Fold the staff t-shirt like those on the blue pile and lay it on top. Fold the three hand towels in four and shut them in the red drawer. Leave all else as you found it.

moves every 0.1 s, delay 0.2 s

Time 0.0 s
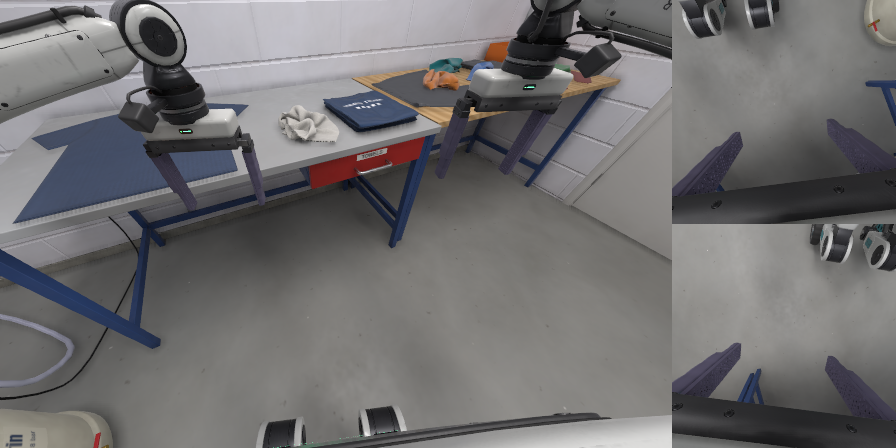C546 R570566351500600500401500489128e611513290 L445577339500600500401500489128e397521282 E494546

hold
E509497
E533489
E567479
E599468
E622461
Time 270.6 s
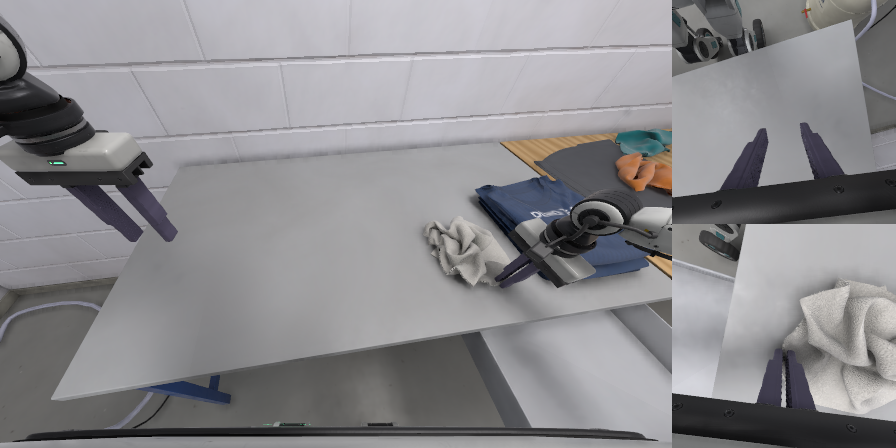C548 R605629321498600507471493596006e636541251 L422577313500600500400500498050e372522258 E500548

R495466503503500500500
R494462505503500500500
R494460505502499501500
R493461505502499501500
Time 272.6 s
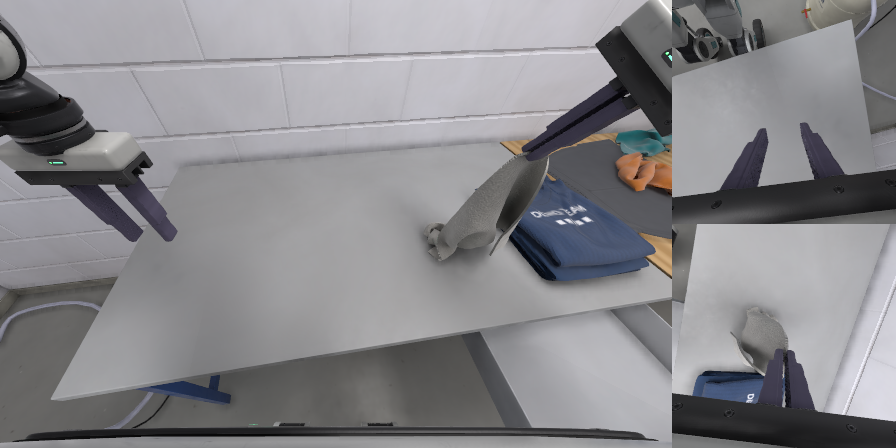C548 R580548338487589544474455585005e633526259 L422577313500600500400500498050e372522259 E500548

R478468510509499503500e493487509
R476467510509499503500
R475468510509500503500
R474469510509500503500
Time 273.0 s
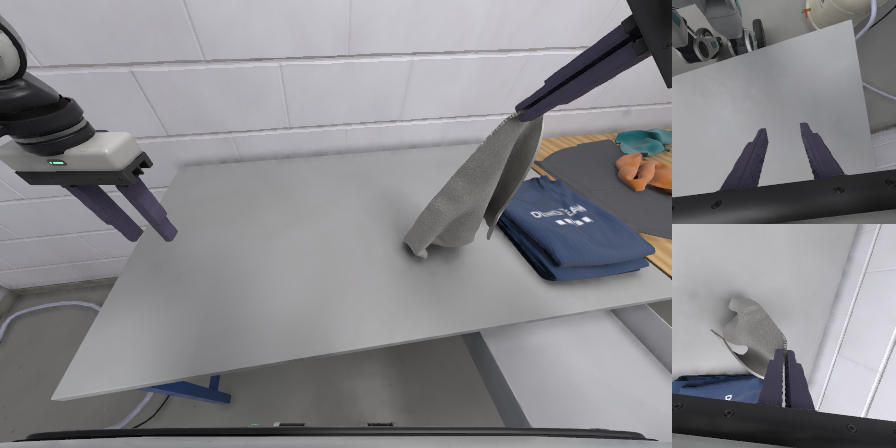C548 R571534342483582554475443579004e630521264 L422577313500600500400500498050e372522259 E500548

R473469510509499503500
R472470510509499502500
R471470510509500503500
R470470510509500503500
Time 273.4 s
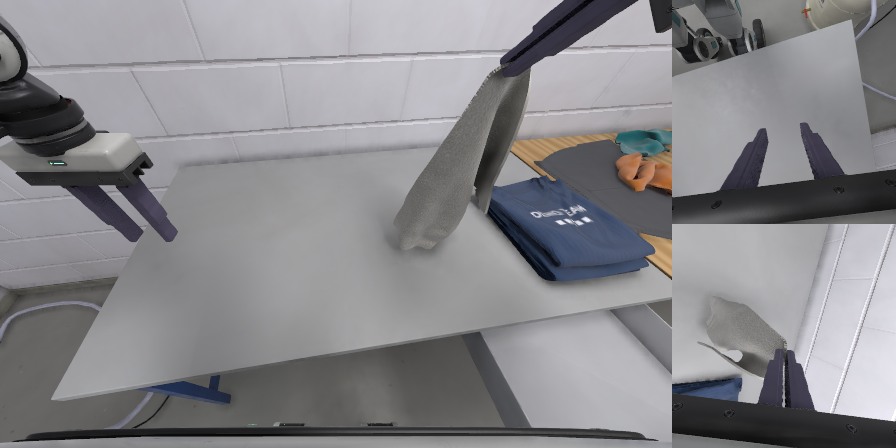C548 R559520346479574564477433570004e625516269 L422577313500600500400500498050e372522259 E500548

R469471510509499503500
R468471510509499503500e483484511
R467472510509499503500
R467473509509499502500
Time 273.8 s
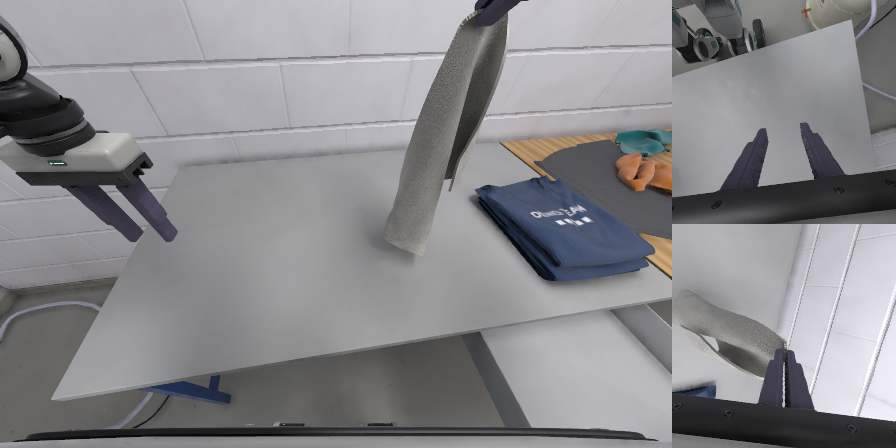C548 R545507351475564572480423561004e618510276 L422577313500600500400500498050e372522259 E500548

R470476508508500502500
R474480506507500503500
R480486505505500502500
R487490503504499501500
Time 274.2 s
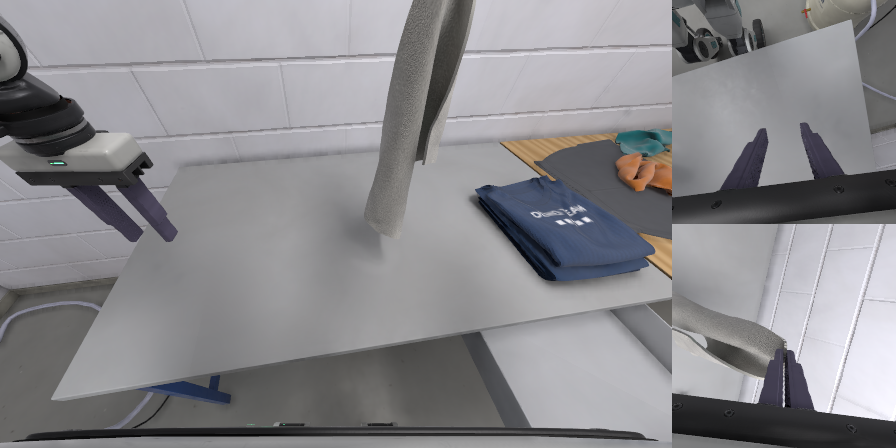C548 R530495354473554580483416551004e608502281 L422577313500600500400500498050e372522259 E500548

R493494502
hold
hold
hold
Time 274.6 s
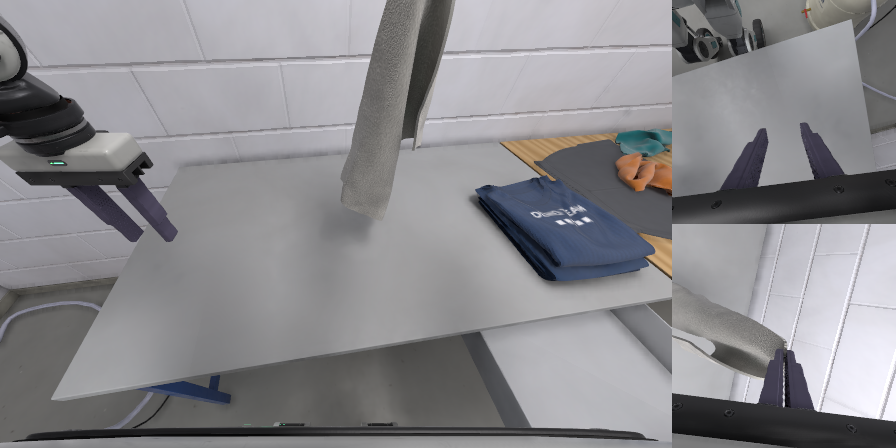C548 R526492355472551581483414548004e605501283 L422577313500600500400500498050e372522259 E500548

hold
hold
hold
hold
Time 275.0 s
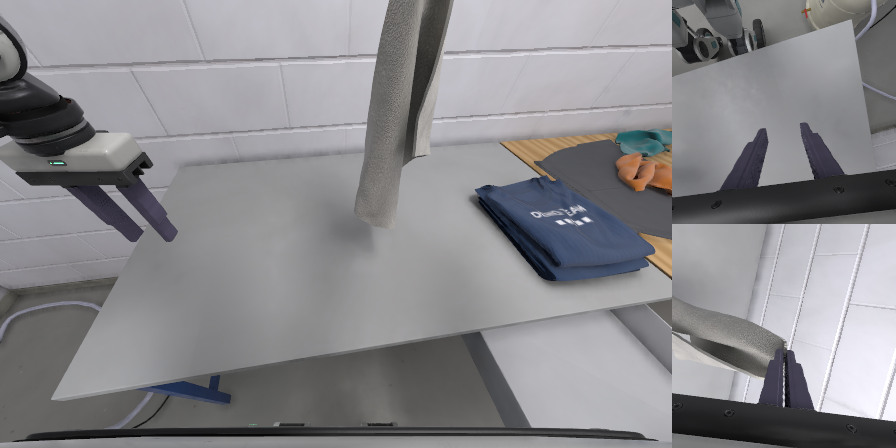C548 R527492355471551581483414548004e605501283 L422577313500600500400500498050e372522258 E500548

hold
hold
hold
hold
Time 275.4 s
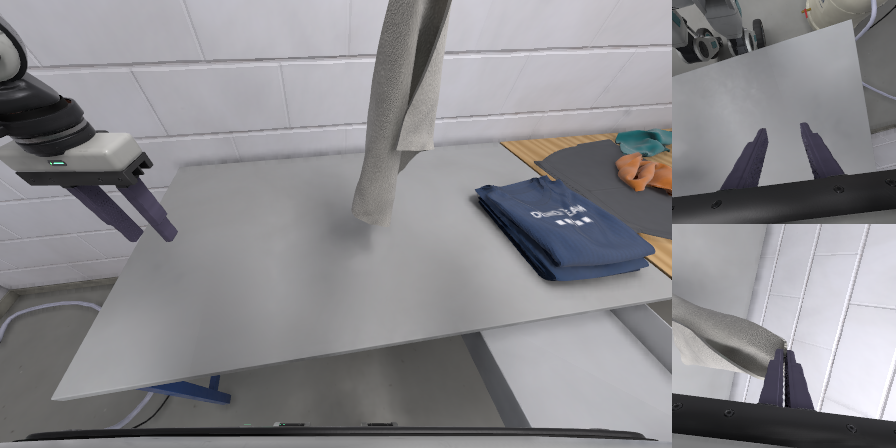C548 R527492355472551581483414548004e605501283 L422577313500600500400500498050e372522258 E500548

hold
hold
hold
hold
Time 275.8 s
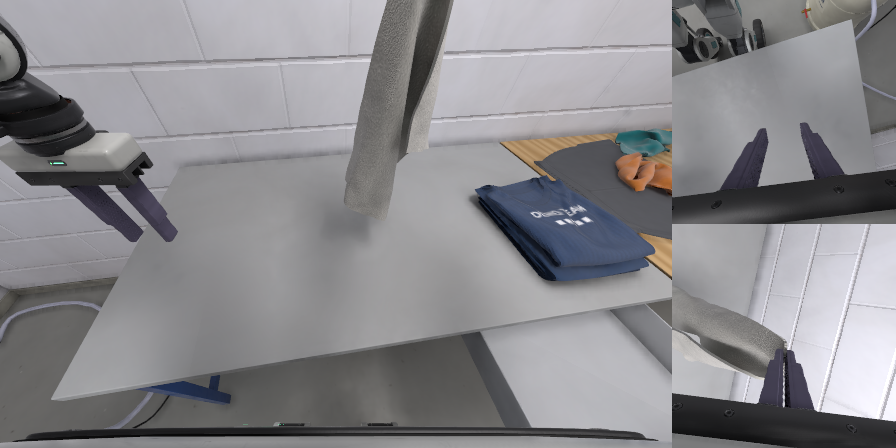C548 R527492355472551581483414548004e605501283 L422577313500600500400500498050e372522258 E500548

hold
hold
hold
hold
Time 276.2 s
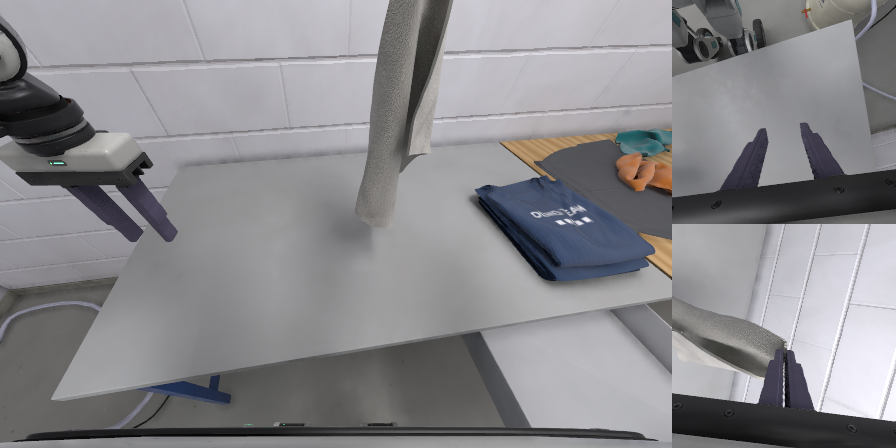C548 R527492355472551581483414548004e605501283 L422577313500600500400500498050e372522258 E500548

hold
hold
hold
hold
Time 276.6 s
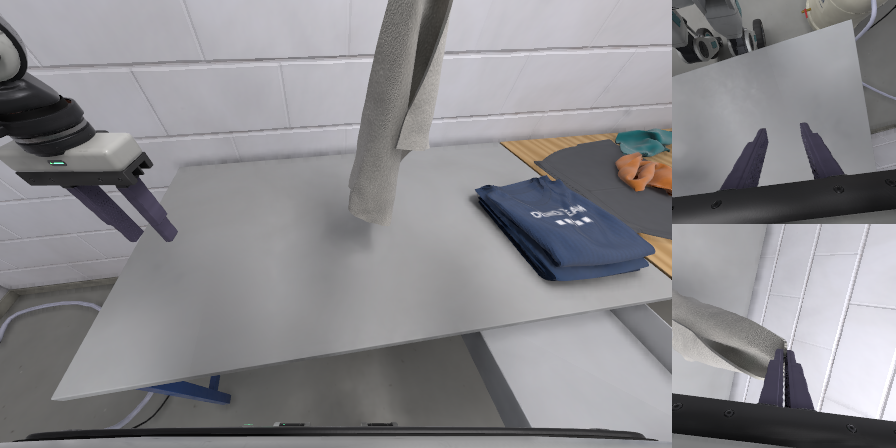C548 R527492355472551581483414548004e605501283 L422577313500600500400500498050e372522258 E500548

hold
hold
hold
hold
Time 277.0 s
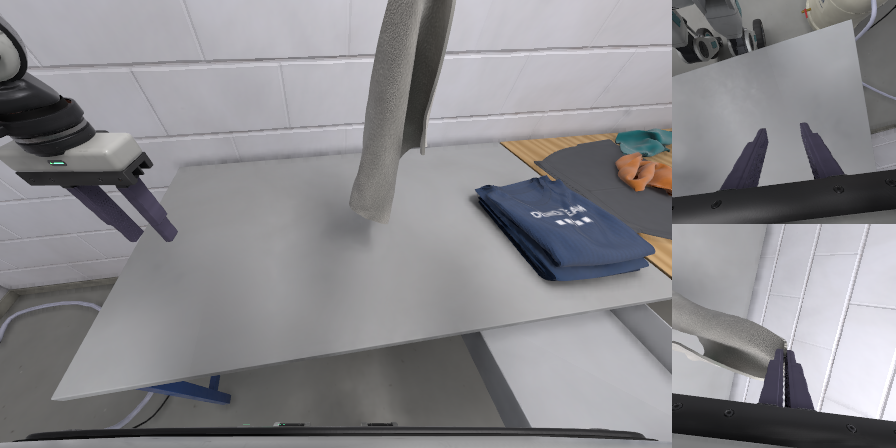C548 R527492355472551581483414548004e605501283 L422577313500600500400500498050e372522258 E500548

hold
hold
hold
hold
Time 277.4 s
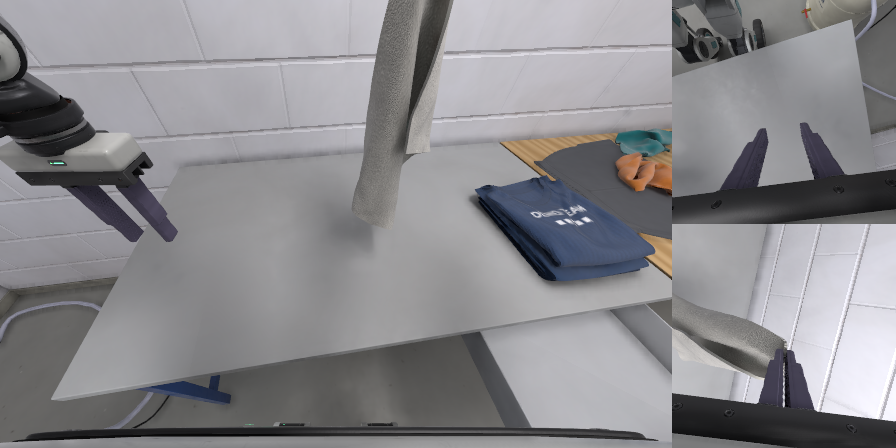C548 R527492355472551581483414548004e605501283 L422577313500600500400500498050e372522258 E500548

hold
hold
hold
hold
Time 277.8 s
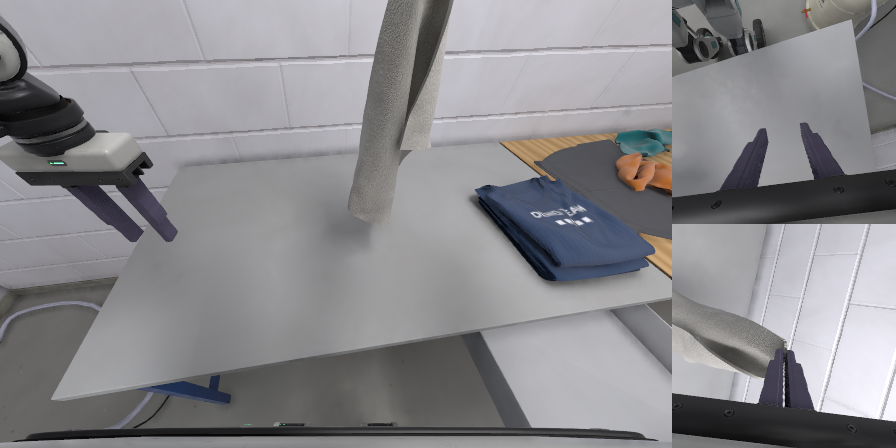C548 R527492355472551581483414548004e605501283 L422577313500600500400500498050e372522258 E500548

hold
hold
hold
hold
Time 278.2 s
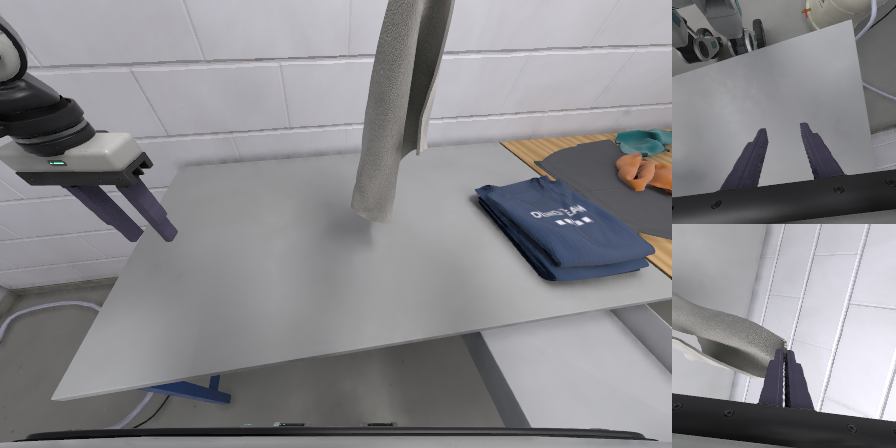C548 R527492355472551581483414548004e605501283 L422577313500600500400500498050e372522258 E500548

hold
hold
hold
hold
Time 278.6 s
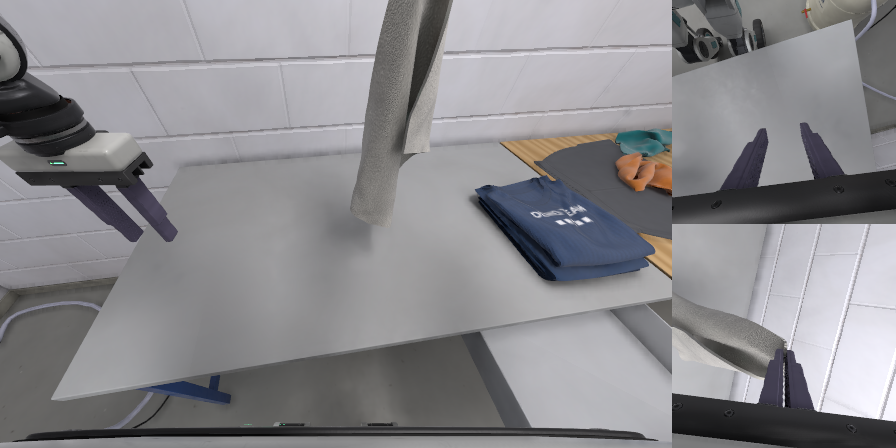C548 R527492355472551581483414548004e605501283 L422577313500600500400500498050e372522258 E500548

hold
hold
hold
hold
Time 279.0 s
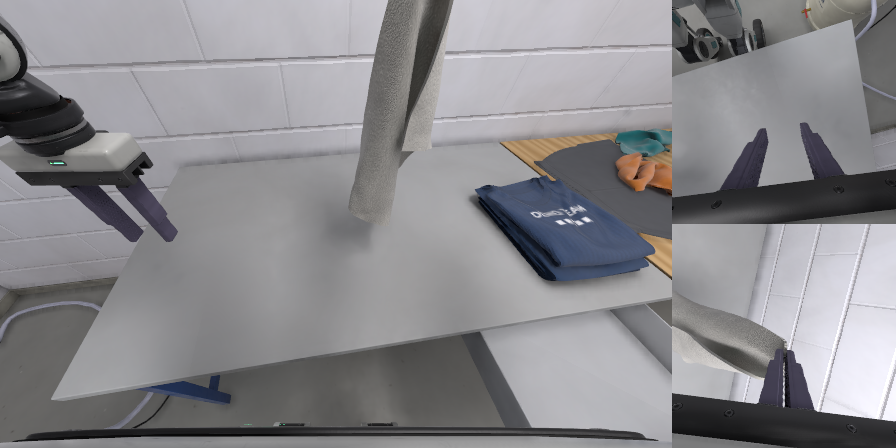C548 R527492355472551581483414548004e605501283 L422577313500600500400500498050e372522258 E500548

hold
hold
hold
hold
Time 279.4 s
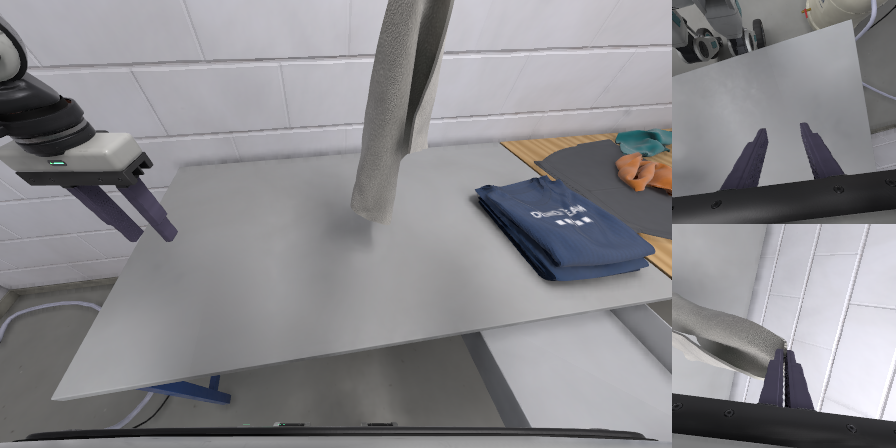C548 R527492355472551581483414548004e605501283 L422577313500600500400500498050e372522258 E500548

hold
hold
hold
hold
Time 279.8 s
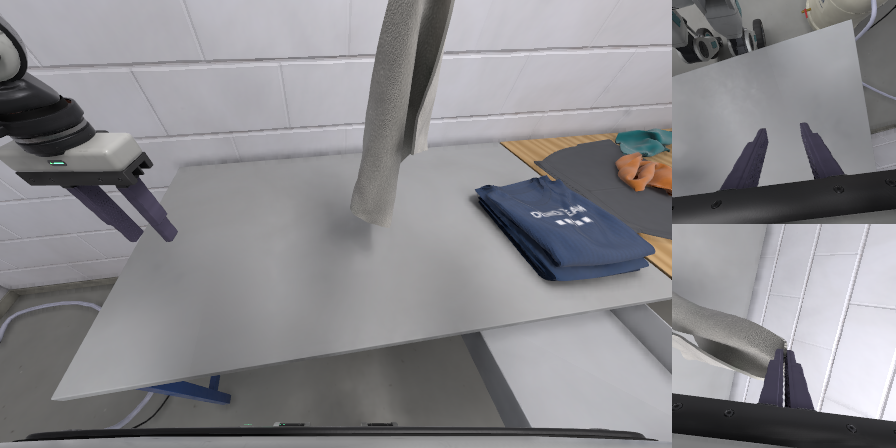C548 R527492355472551581483414548004e605501283 L422577313500600500400500498050e372522258 E500548

hold
hold
hold
hold
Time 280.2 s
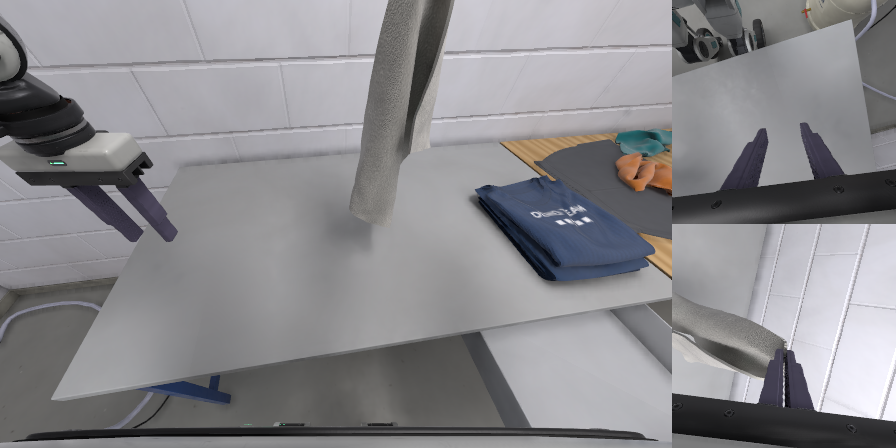C548 R527492355472551581483414548004e605501283 L422577313500600500400500498050e372522258 E500548

hold
hold
hold
hold
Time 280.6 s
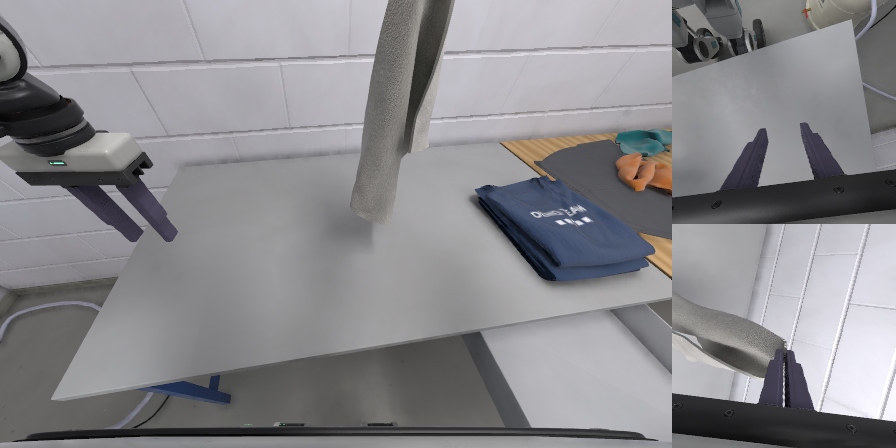C548 R527492355472551581483414548004e605501283 L422577313500600500400500498050e372522258 E500548

hold
hold
hold
hold
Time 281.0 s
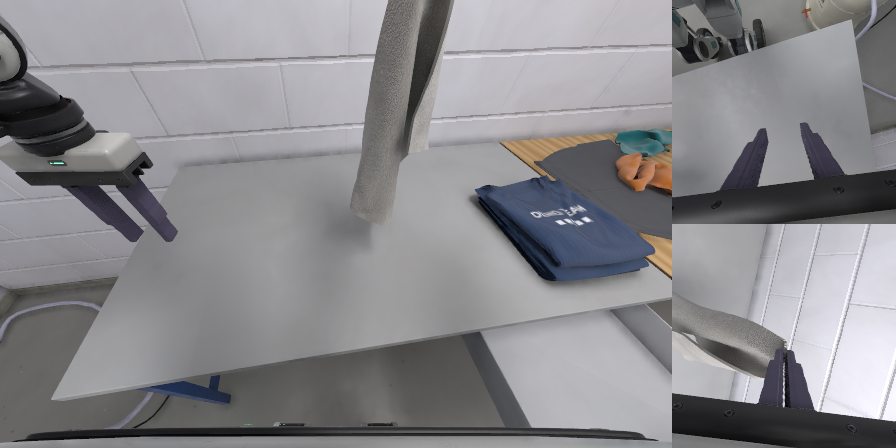C548 R527492355472551581483414548004e605501283 L422577313500600500400500498050e372522258 E500548

hold
hold
hold
hold
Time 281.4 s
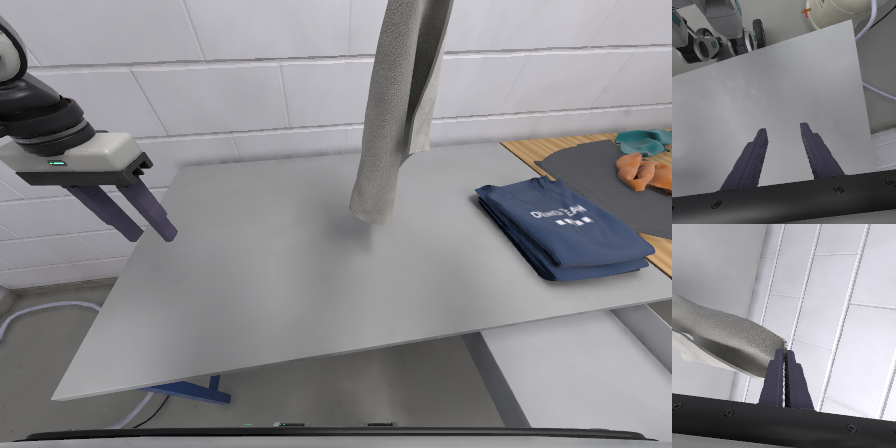C548 R527492355472551581483414548004e605501283 L422577313500600500400500498050e372522258 E500548

hold
hold
hold
hold
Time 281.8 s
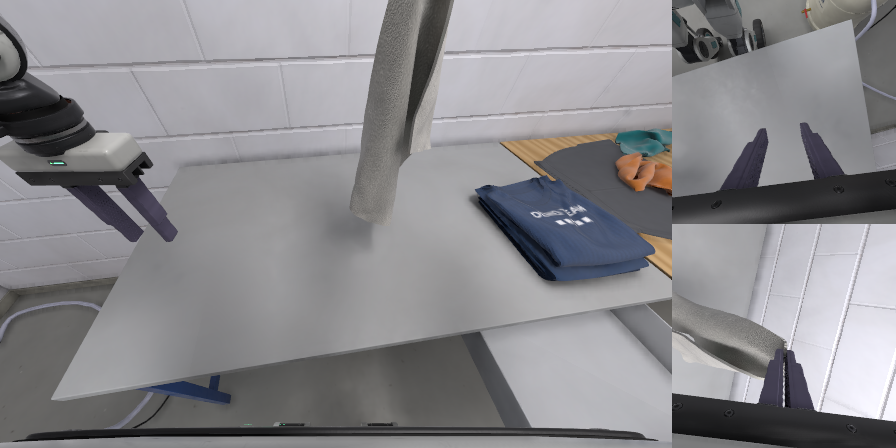C548 R527492355472551581483414548004e605501283 L422577313500600500400500498050e372522258 E500548

hold
hold
hold
hold
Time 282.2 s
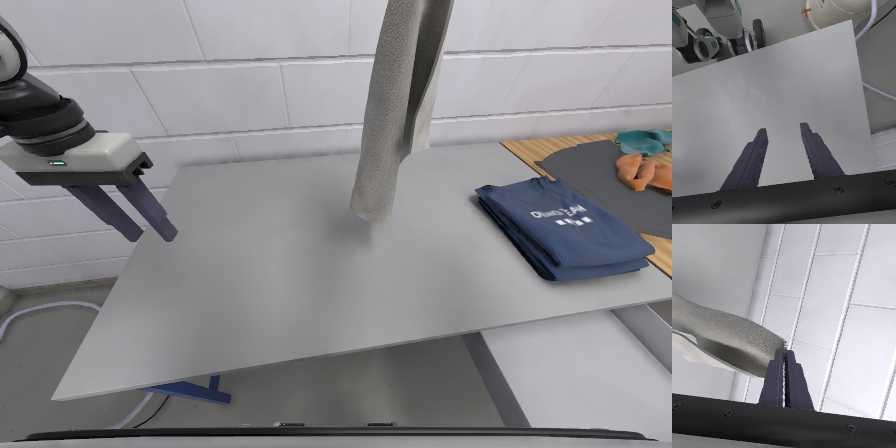C548 R527492355472551581483414548004e605501283 L422577313500600500400500498050e372522258 E500548

hold
hold
hold
hold
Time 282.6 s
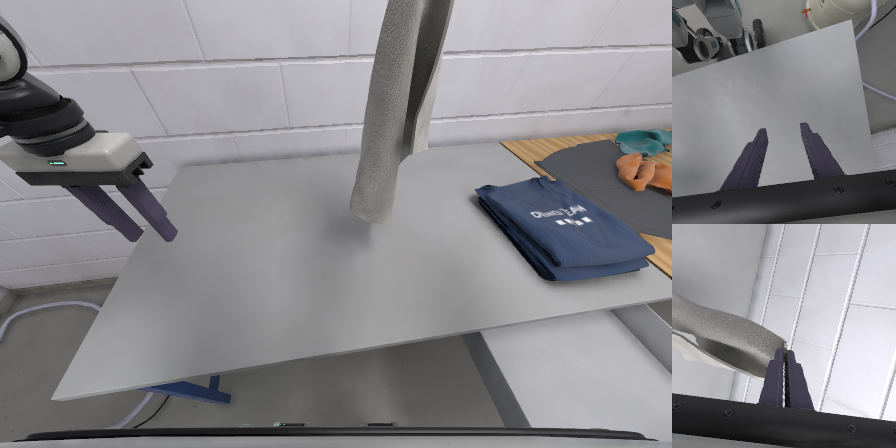C548 R527492355472551581483414548004e605501283 L422577313500600500400500498050e372522258 E500548

hold
hold
hold
hold
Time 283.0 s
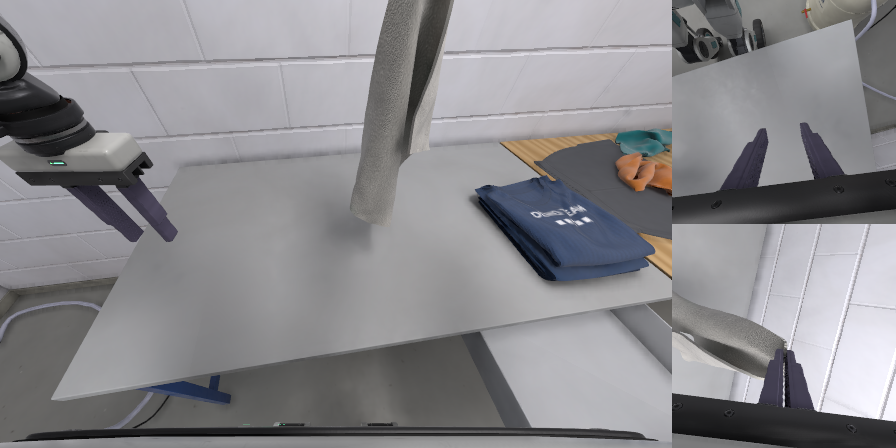C548 R527492355472551581483414548004e605501283 L422577313500600500400500498050e372522258 E500548

hold
hold
hold
hold
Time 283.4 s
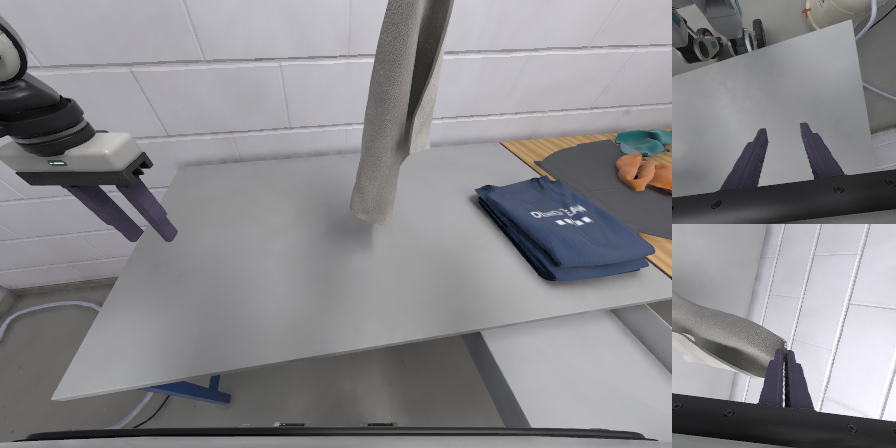C548 R527492355472551581483414548004e605501283 L422577313500600500400500498050e372522258 E500548

hold
hold
hold
hold
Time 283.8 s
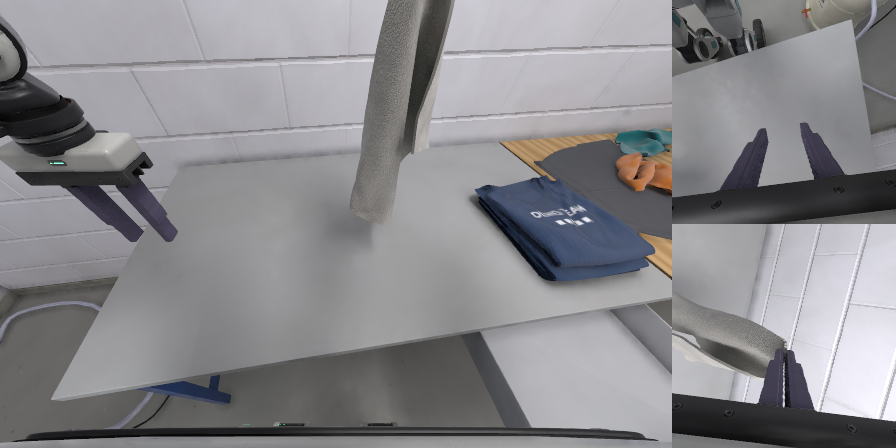C548 R527492355472551581483414548004e605501283 L422577313500600500400500498050e372522258 E500548

hold
R493500501500499500500
R485500502500496500500
R477500504500494500500
R472500504500492500500
R467501504500490500500
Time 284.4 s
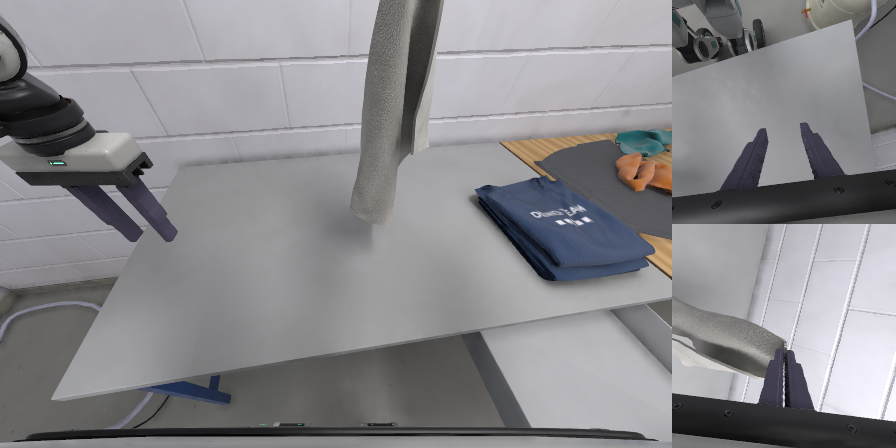C548 R522492356469551580482414547004e604500284 L422577313500600500400500498050e372522258 E500548

R464501505500489500500
R464501505500489500500
R466501504500489500500
R468501503500488499500
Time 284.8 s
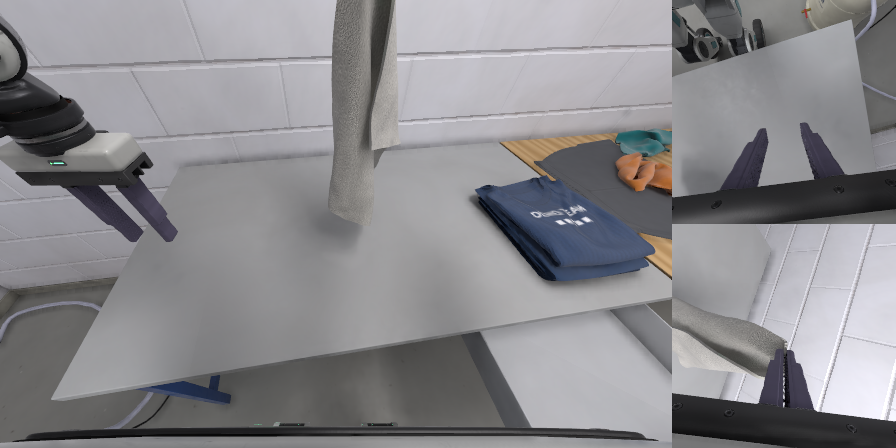C548 R507493358457552574474414545003e596500288 L422577313500600500400500498050e372522258 E500548

R469500502500488499500
R470501501500489500500
R472503501499489500500
R472506501499488499500
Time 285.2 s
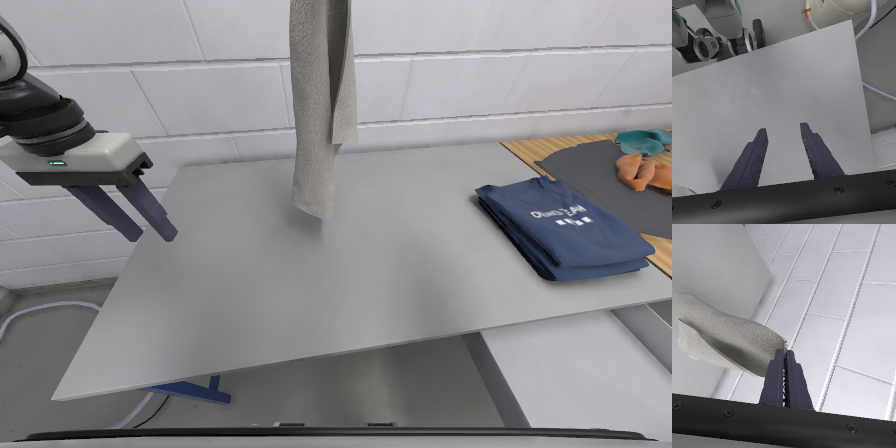C548 R491494359444553564465415540003e586502294 L422577313500600500400500498050e372522259 E500548

R472510499499486499500
R474515497499486498500
R479518496499487498500
R487519495498489498500
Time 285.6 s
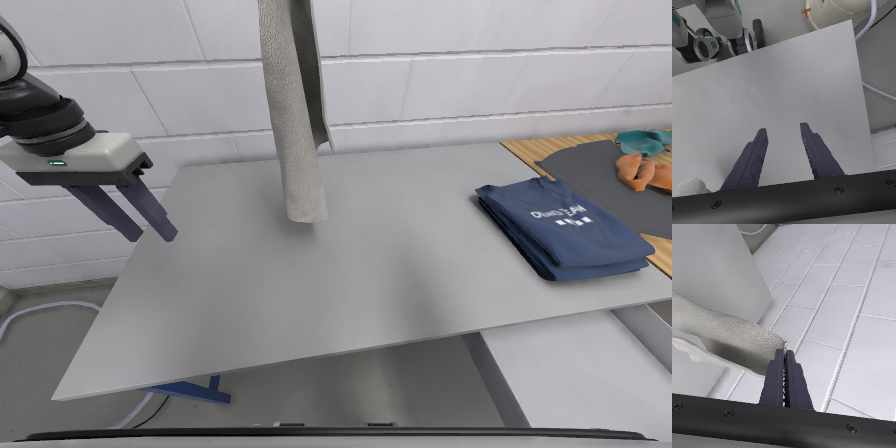C548 R480498359434556551456417534003e578505298 L422577313500600500400500498050e372522258 E500548

R496519494498493498500
R504520492498496497500
R510522492498498497500
R515523491498499497500
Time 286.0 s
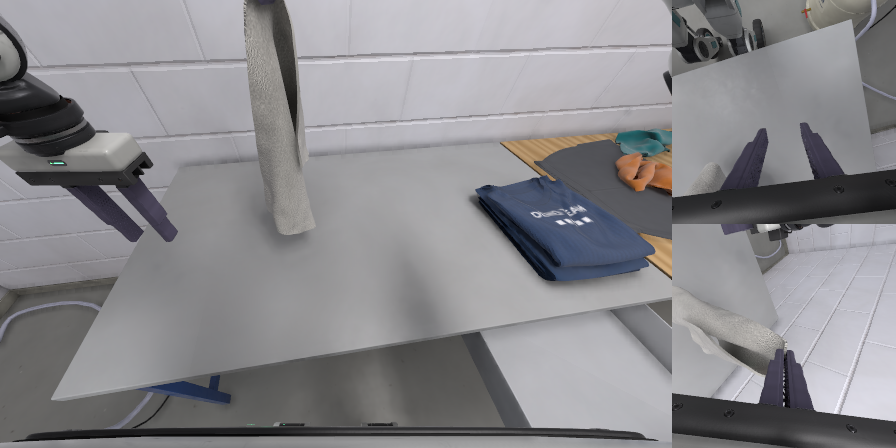C548 R477507356431559541449419531003e578510300 L422577313500600500400500498050e372522258 E500548

R518524491498499497500
R521524490498499497500
R524525489498499497500
R526525489498499497500
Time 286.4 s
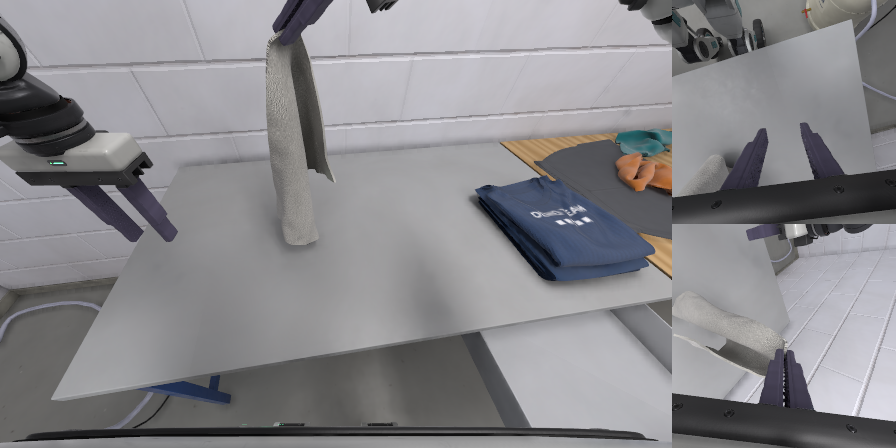C548 R483516353432562539446422532003e585514299 L422577313500600500400500498050e372522258 E500548

R527525488498499496500e526510490
R528526488498499496500
R528526489498499497500
R527525489497499497500
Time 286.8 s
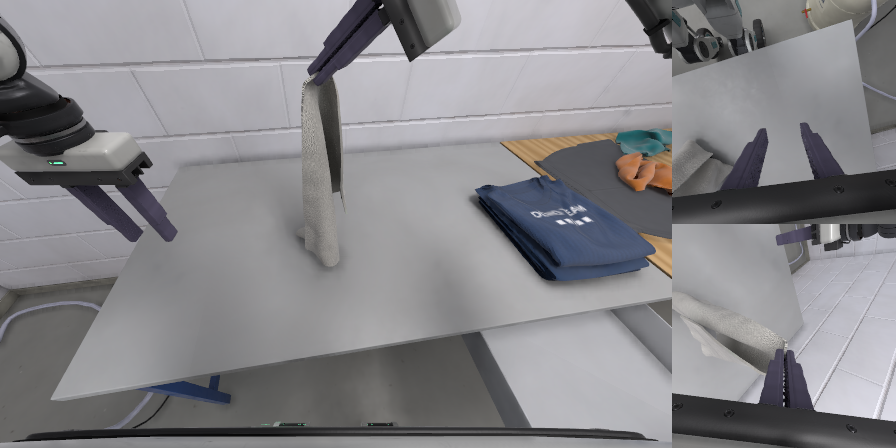C548 R495527348435566537443425533003e596519296 L422577313500600500400500498050e372522258 E500548

R525525489498499496500
R524524489498499496500
R523524489498499497500
R522523490498500497500
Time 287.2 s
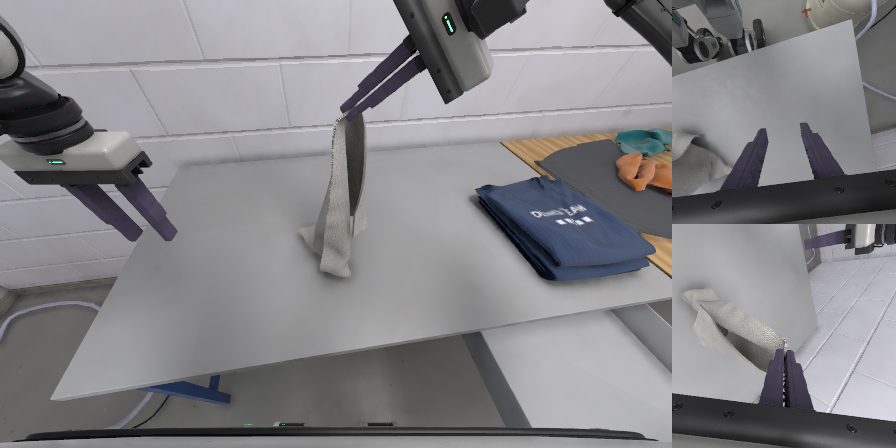C548 R506538343438570535439428534003e607525291 L422576313500600500400500498050e372522258 E500548

R522523490498500497500
R522523490498500497500
R522523490498500497500
R522522490498500497500
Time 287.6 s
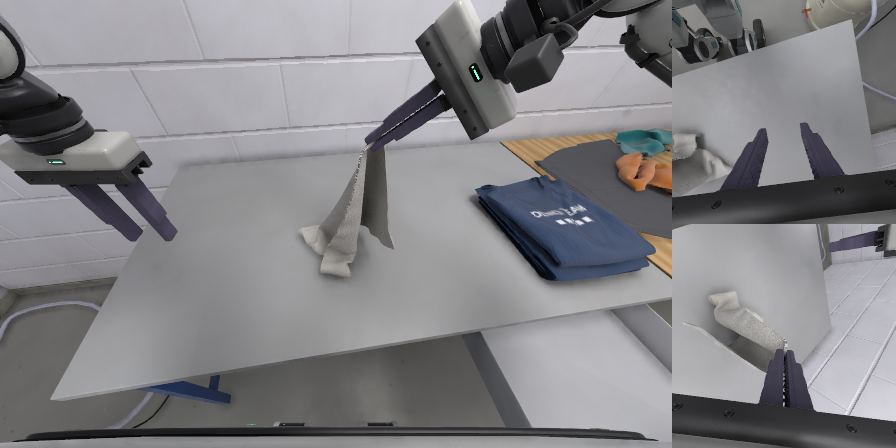C548 R516548339440573533436432535003e615530285 L422576313500600500400500498050e372522258 E500548

R522522489498500497500
R522522489498499497500
R523522490498499497500
R523522490498500497500
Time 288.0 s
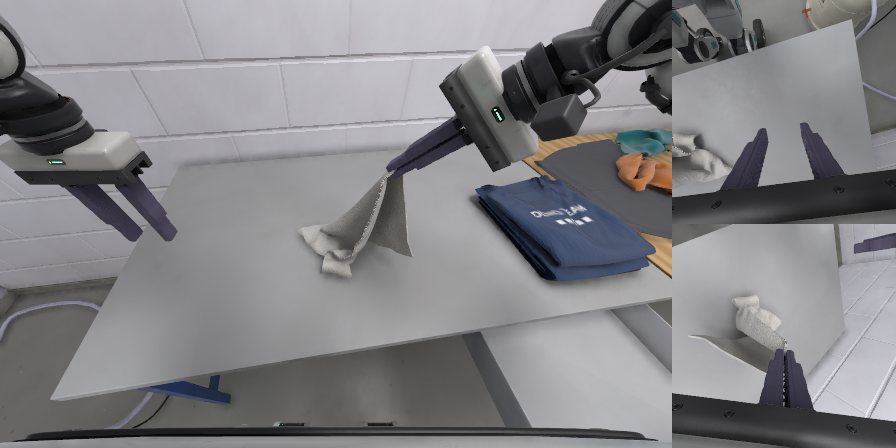C548 R527559333443576531433435537003e624536275 L422576313500600500400500498050e372522258 E500548

R523522490498500496500e513500480
R523522490498500496500e512500479
R522521490498500497500
R520519491
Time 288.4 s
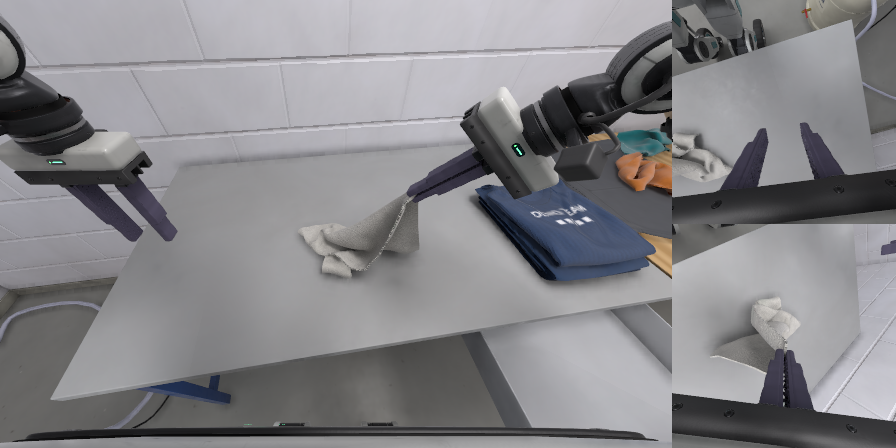C548 R536568330446579529431439538003e629537268 L422576313500600500400500498050e372522258 E500548

R517515492499500498500
R513512494499500497500
R509508496499500498500
R505504498
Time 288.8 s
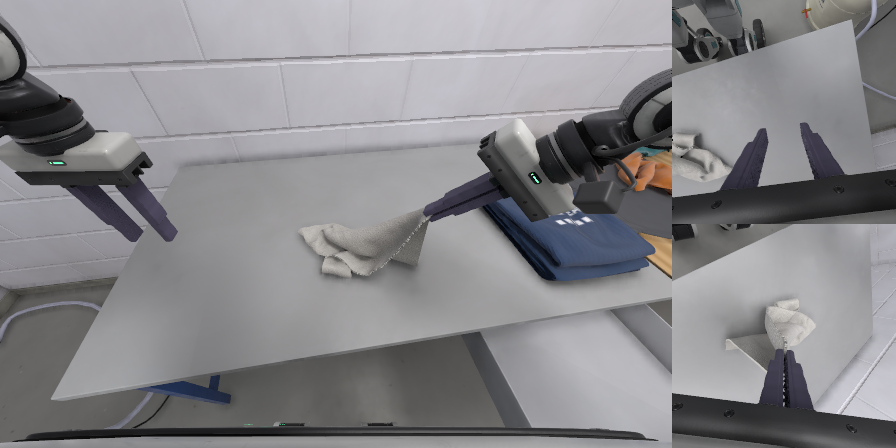C548 R545576326449581528429442539003e633538259 L422577313500600500400500498050e372522259 E500548

hold
R500500500
hold
hold
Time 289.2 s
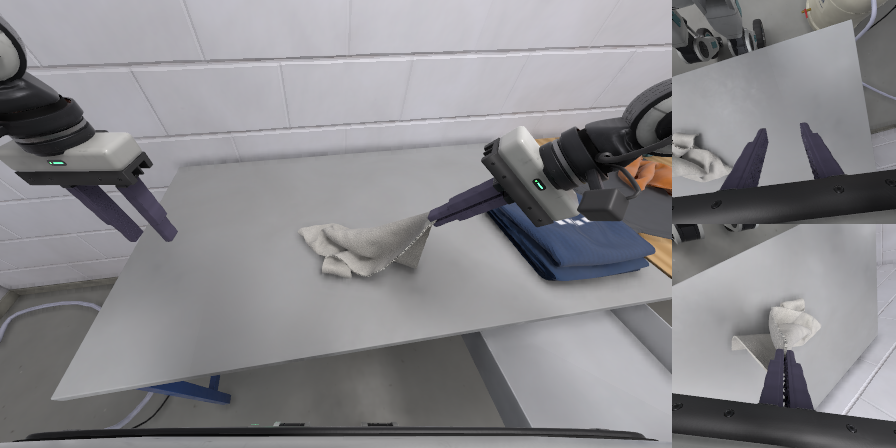C548 R546577325450582528429443540003e634539257 L422577313500600500400500498050e372522258 E500548

hold
R502497499 L505503501500498500500
R505494499 L510506502500497500500
R508492499500500501500 L515508502500495499500
R510489498 L519510503500494499500
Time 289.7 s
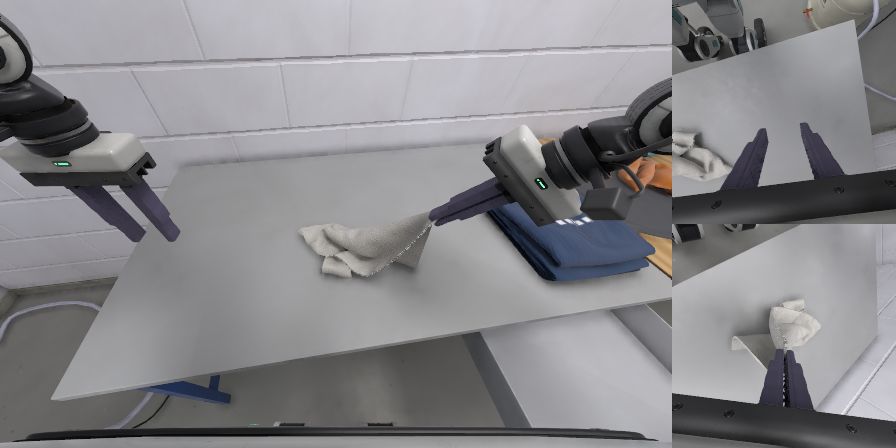C548 R547576325450582528428443540003e634538257 L423578313500600500400500496050e372522259 E500548

R512486497501501501500 L523513504501492499500
R513485497501501501500 L526515504501491499500
R514485497501500502500 L527515504501491498500
R514484498501500502500 L527515505500491498500
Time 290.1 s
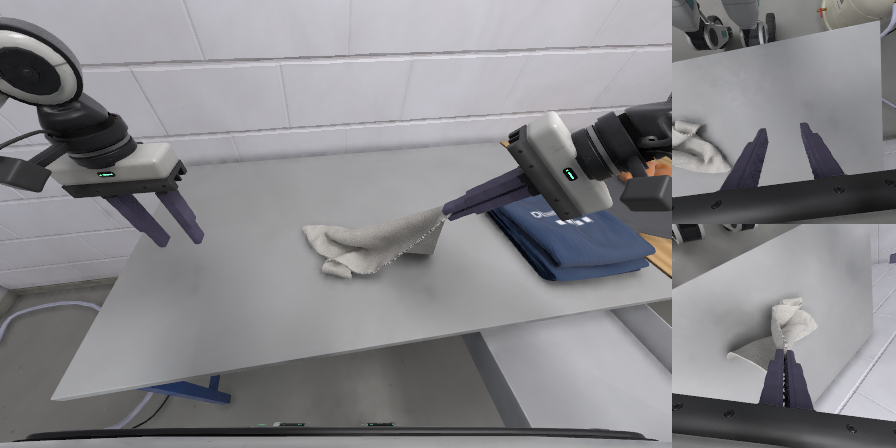C548 R552571324448581529430441540003e636537253 L432583315501600500401501486050e375522264 E500548

R513484498501501502500 L527515505500491498500e512498517
R513484497 L527515505501491498500
R514485497501500501500 L527514505501491498500
R514484497501500502500 L527515505501491498500
